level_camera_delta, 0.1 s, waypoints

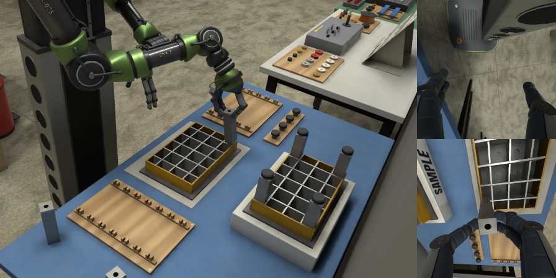R 129 654 1026, 14 99 5, -83 10 55, 24, tips 0 -19 144, 12 22 146, -12 22 147. L -182 745 1245, -7 99 7, -69 -10 72, 126, tips 0 75 145, 12 -74 147, -12 -74 147. Base. Camera 822, 6 60 80, 100 -9 0

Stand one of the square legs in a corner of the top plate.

R502500504500500500486t500524489i500476491m500476490 L500500499 B500500500
